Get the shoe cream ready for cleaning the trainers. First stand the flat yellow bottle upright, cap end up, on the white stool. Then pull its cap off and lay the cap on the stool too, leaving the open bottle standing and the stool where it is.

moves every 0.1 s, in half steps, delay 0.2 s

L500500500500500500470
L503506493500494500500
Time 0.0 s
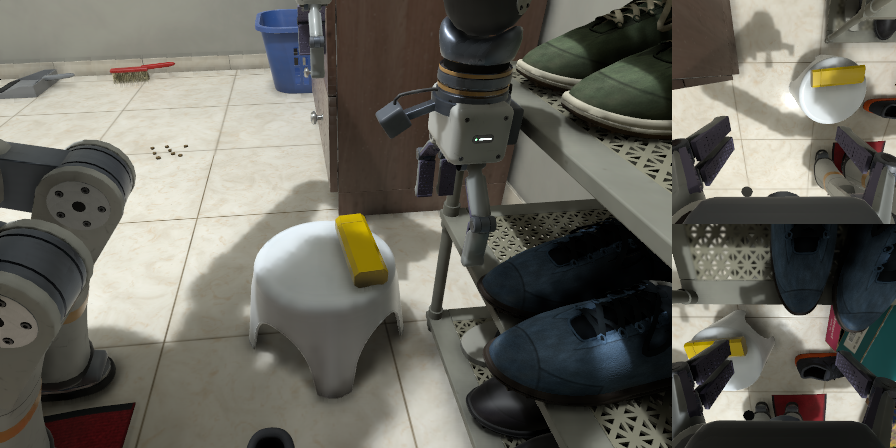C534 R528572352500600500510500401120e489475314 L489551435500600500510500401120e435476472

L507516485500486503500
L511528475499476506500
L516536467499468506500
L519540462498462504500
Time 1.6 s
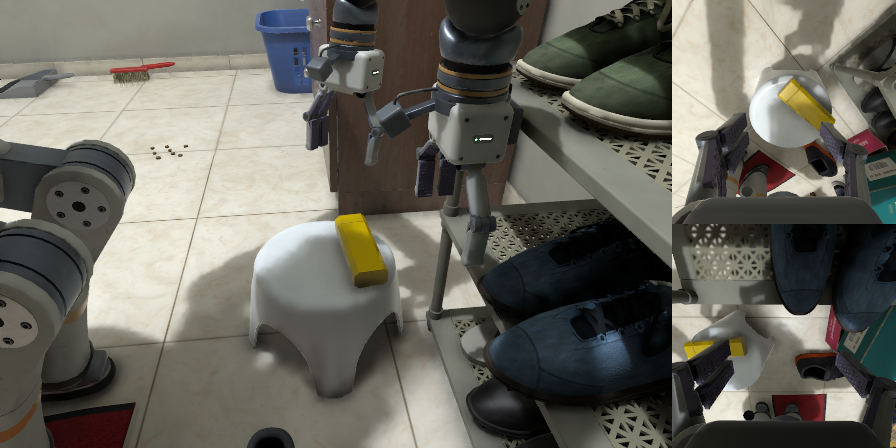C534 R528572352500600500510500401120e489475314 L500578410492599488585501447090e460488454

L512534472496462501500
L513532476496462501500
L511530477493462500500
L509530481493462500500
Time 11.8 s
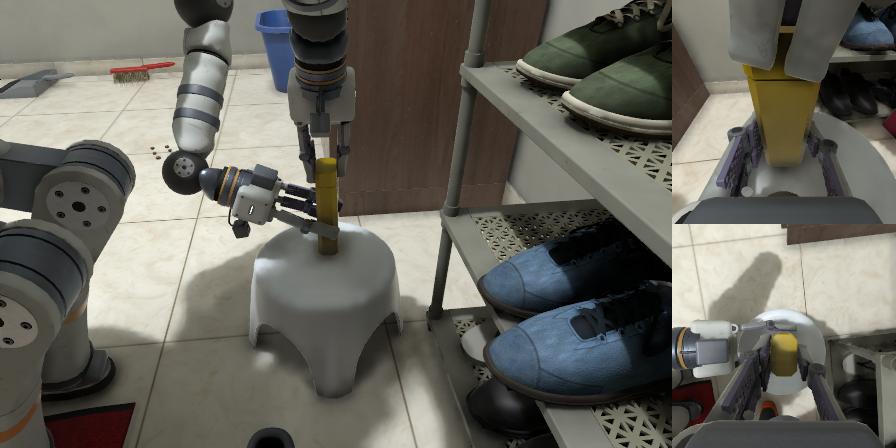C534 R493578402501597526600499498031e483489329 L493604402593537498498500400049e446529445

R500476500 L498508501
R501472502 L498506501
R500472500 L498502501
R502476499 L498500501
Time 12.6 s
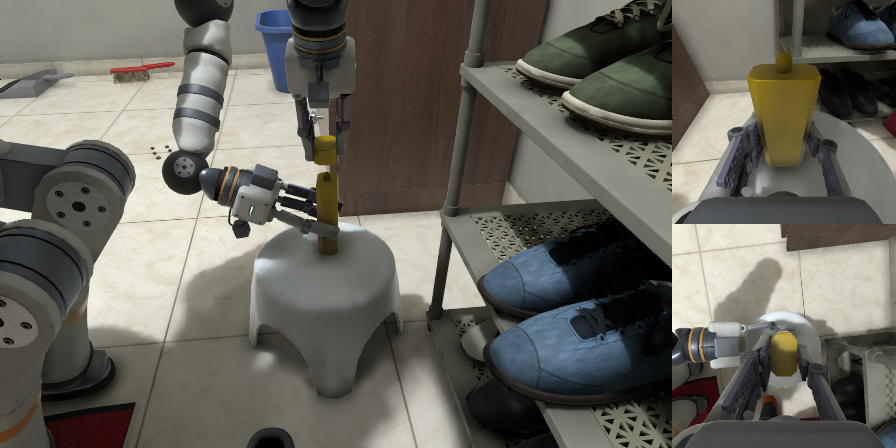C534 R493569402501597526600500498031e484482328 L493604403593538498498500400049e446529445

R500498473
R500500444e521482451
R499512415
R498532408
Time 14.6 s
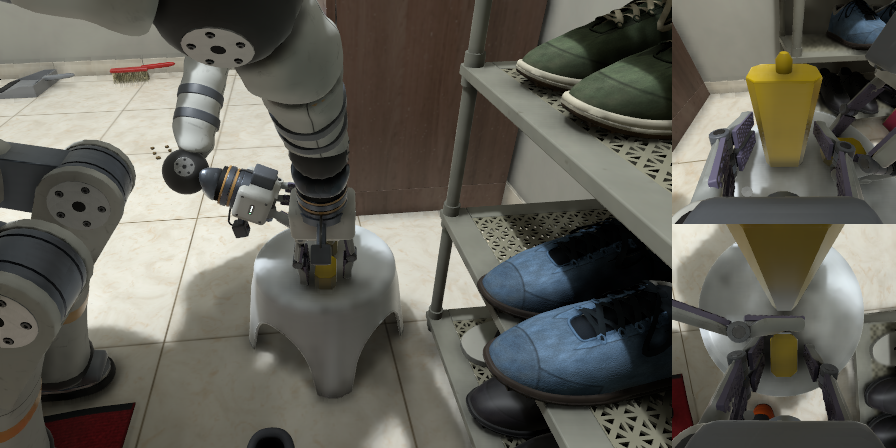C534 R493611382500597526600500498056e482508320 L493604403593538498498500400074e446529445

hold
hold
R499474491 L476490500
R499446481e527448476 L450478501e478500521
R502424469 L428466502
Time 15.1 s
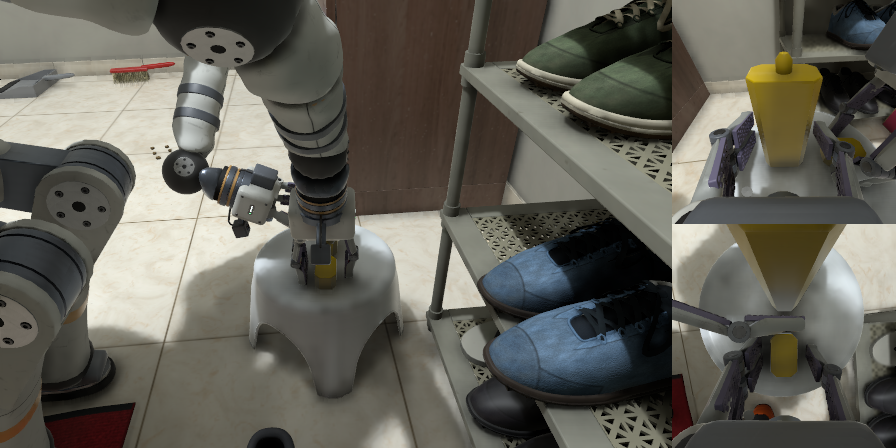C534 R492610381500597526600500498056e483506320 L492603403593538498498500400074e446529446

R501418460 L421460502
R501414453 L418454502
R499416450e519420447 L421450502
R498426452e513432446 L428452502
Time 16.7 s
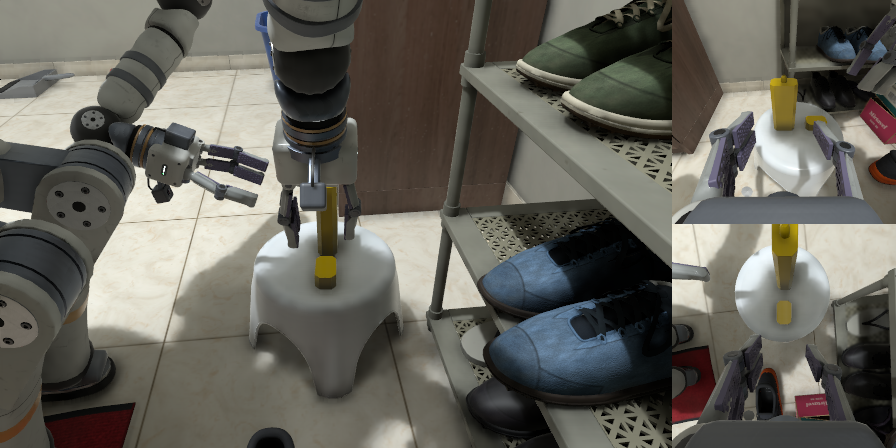C534 R492581366500597526600500498056e491478303 L464587403593538498498500400074e436527454

hold
hold
hold
hold
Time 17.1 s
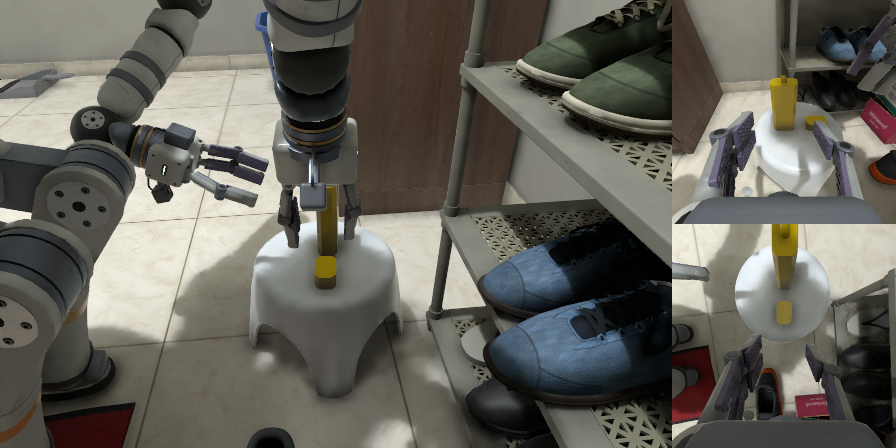C534 R492581366500597526600500498056e491478303 L464587403593538498498500400074e436527454

done
